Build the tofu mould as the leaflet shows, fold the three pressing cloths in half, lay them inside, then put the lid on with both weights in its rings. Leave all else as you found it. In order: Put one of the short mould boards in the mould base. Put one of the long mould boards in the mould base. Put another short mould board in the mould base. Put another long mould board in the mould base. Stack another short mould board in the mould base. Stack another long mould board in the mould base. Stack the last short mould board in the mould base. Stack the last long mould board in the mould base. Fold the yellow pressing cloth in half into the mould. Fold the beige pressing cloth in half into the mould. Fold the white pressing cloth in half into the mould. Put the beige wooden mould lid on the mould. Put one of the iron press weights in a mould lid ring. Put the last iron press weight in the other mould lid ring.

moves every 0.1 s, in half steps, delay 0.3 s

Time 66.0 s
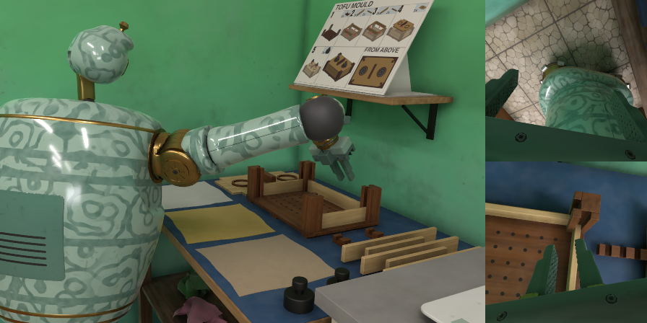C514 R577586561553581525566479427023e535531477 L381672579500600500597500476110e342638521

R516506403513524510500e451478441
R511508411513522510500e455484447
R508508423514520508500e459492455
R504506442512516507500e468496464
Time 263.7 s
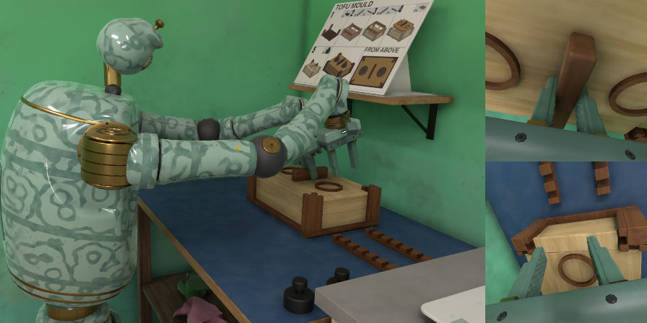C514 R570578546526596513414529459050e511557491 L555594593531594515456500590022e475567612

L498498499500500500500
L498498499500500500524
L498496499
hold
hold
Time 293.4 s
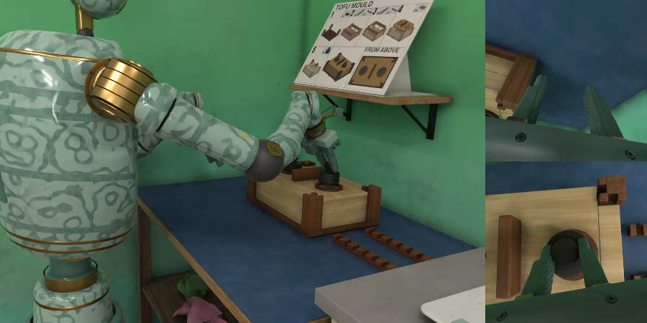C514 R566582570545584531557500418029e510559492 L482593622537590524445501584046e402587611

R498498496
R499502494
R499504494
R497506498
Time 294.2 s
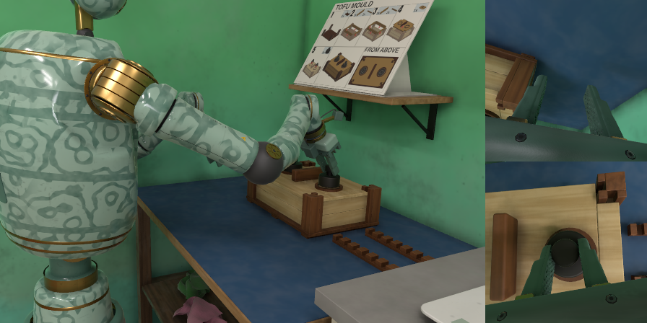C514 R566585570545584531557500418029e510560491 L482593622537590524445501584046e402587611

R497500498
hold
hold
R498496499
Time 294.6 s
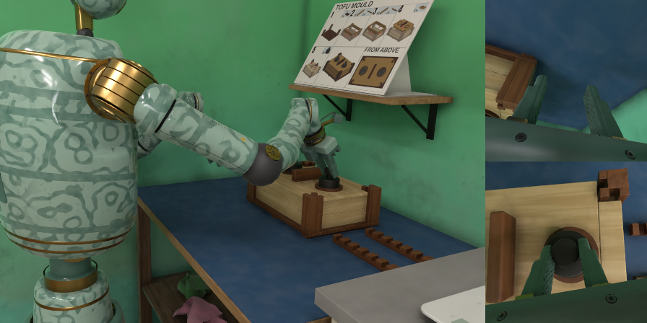C514 R566587570545583531557500418029e509561491 L482593622537590524445501584046e402587611

R498498499500500500523
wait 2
R498498499
R498496499
R493486496
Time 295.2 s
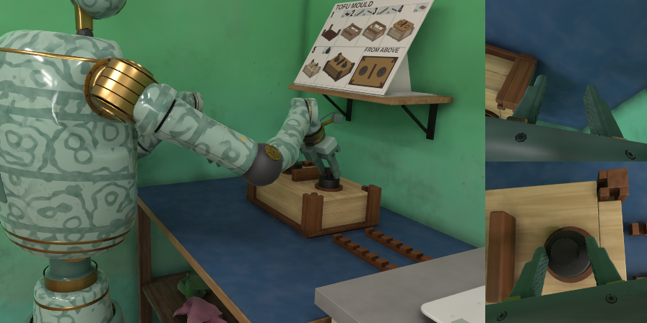C514 R566586570545583531557500418052e509561491 L482593622537590524445501584046e402587611

R487472491
R478460483500502500500e501502491
R469452474
R459456465501504503500
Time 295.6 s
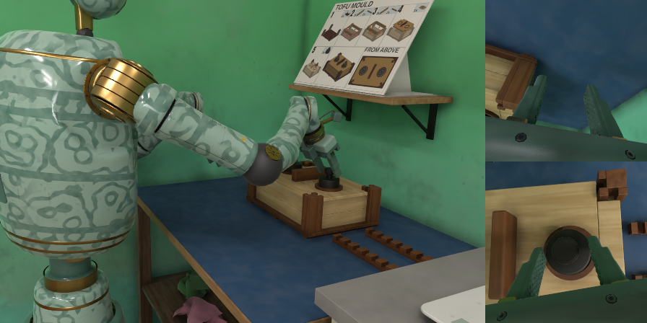C514 R565584569545583532557500418052e510561490 L482593622537590524445501584046e402587611

R455464455501508503500
R457484446500510500500
R460502441498510499500
R461510437499512502500
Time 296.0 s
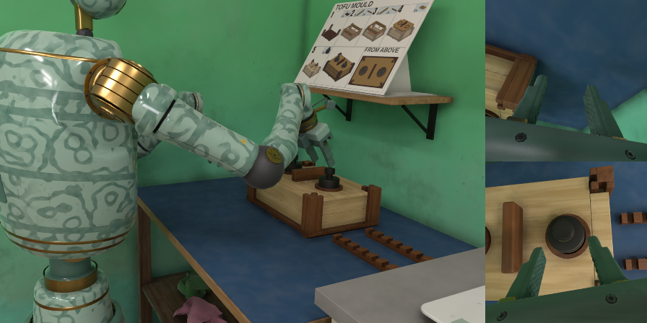C514 R558576564546583531556501417052e510562487 L482593622537590524445501584046e402587611

R462512435499512502500
R462512435499512502500e487516445
R462512435499512502500
R459512436499512502500
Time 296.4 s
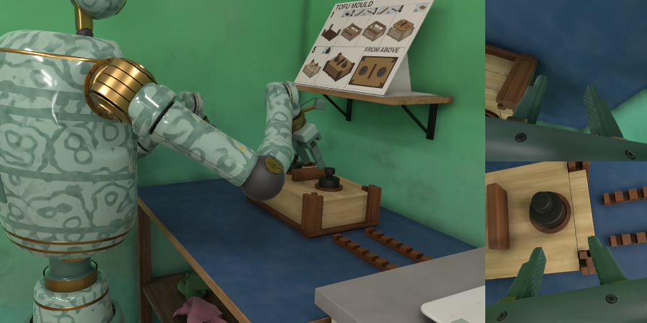C514 R550576552548583527549500413052e509565477 L482593622537590524445501584046e402587611

R460514434499512502500
R462514435499512502500
R462512438499512502500
R467510449499510502500e488498453
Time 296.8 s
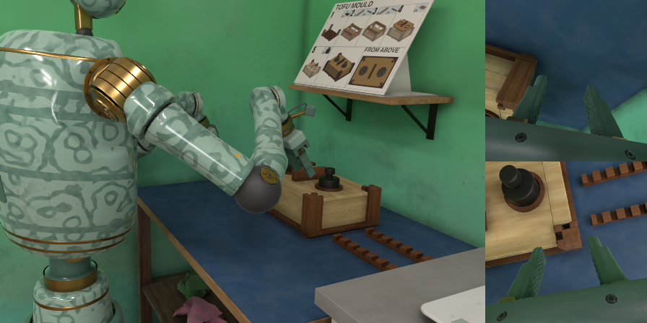C514 R541578537551583523541500409052e506567461 L482593622537590524445501584046e402586611

R475508462499506502500
R487504479
hold
hold
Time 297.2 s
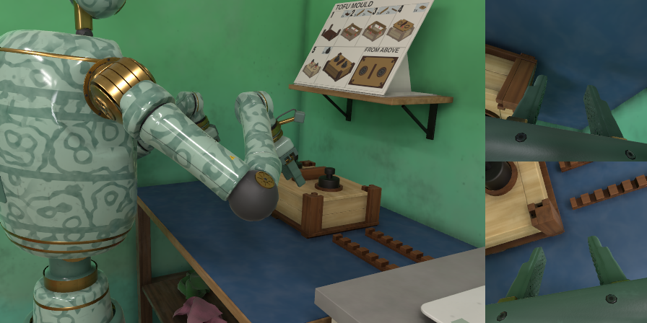C514 R535580527552583520535500406052e504566453 L481593622537590524445501584046e402586611

R500500500
hold
hold
hold
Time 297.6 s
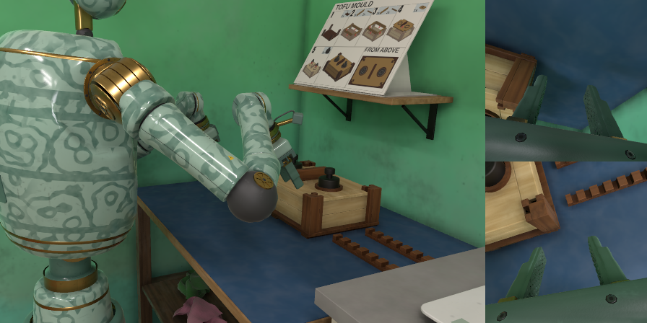C514 R534580526552584519534500406052e503566450 L482593622537590524445501584046e402587611

hold
hold
hold
hold
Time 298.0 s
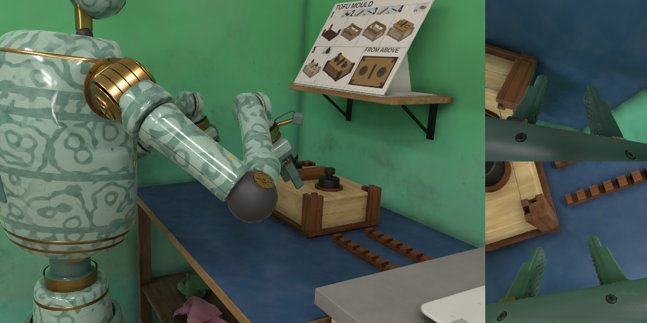C514 R534581526552584519534500406052e503566450 L482593622537590524445501584046e402587611

hold
hold
hold
hold
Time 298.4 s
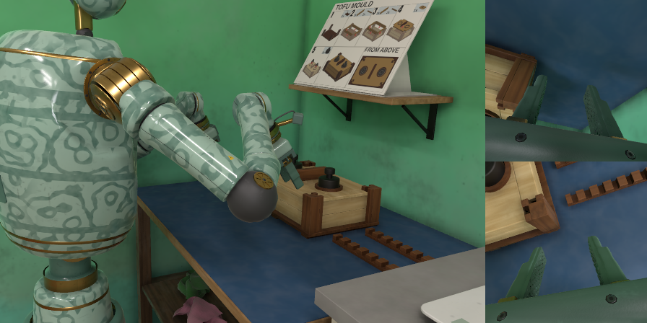C514 R534581526552584519534500406052e503566450 L482593622537590524445501584046e402587611

done
